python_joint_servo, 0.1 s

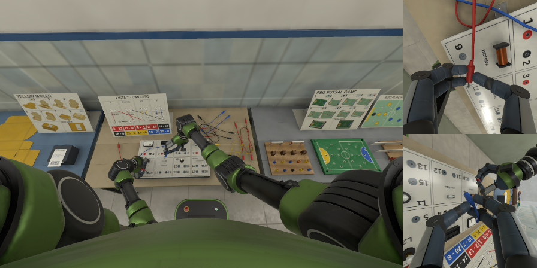R joints -35 24 57 15 -88 -77, 428 197 159, -39 71 -59, -9 61 79, 0, tips 0 -7 143, 12 13 147, -12 1 143. L joints 38 -18 98 38 -65 107, 343 351 72, -1 0 -100, 92 -40 -1, 7, tips 0 12 128, 12 -12 130, -12 -12 130. Torso joints 816. Base. Head 0 62. Camera 96 1 1004, 47 0 -88, 0 -100 0
right.servo_j([-0.616, 0.427, 0.998, 0.265, -1.533, -1.335])
right.gripper.move(0.000)
right.move_thumb(0.000, -0.007, 0.143)
right.move_index(0.012, 0.013, 0.147)
right.move_middle(-0.012, 0.001, 0.143)
left.servo_j([0.667, -0.307, 1.709, 0.665, -1.129, 1.859])
left.gripper.move(0.007)
left.move_thumb(0.000, 0.012, 0.128)
left.move_index(0.012, -0.012, 0.130)
left.move_middle(-0.012, -0.012, 0.130)
torso.move(0.816)
base.move(0.000, 0.000, 0.000)
head.move(0.000, 1.082)

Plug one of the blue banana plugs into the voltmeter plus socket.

right.move_thumb(0.000, 0.002, 0.139)
right.move_index(0.012, 0.000, 0.142)
right.move_middle(-0.012, 0.000, 0.142)
left.servo_j([0.476, -0.328, 1.717, 0.650, -1.033, 1.969])
left.gripper.move(0.000)
left.move_thumb(0.000, 0.008, 0.126)
left.move_index(0.012, -0.008, 0.128)
left.move_middle(-0.012, -0.008, 0.128)
